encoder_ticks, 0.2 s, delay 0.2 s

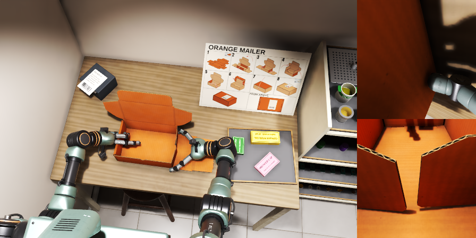R joints 30 8 36 74 -85 -26, 537 -109 18, 3 91 -41, 100 -2 3, 126, tips 0 -90 135, 12 85 139, -12 82 140. L joints 9 0 81 38 -64 -111, 571 107 23, 44 -56 -71, 33 83 -45, 49, tips 0 20 131, 12 -83 140, -12 -10 129. Torso joints 780. Base. Camera 41 -193 1398, 42 5 -91, 12 -99 0
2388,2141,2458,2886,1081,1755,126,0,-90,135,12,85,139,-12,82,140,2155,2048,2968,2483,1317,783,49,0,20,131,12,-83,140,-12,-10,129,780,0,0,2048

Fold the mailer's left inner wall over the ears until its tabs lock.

2370,2168,2501,2903,1057,1772,126,0,-97,130,12,94,134,-12,91,135,2154,2031,3018,2395,1260,860,25,0,12,128,12,-71,146,-12,-5,128,780,0,0,2048
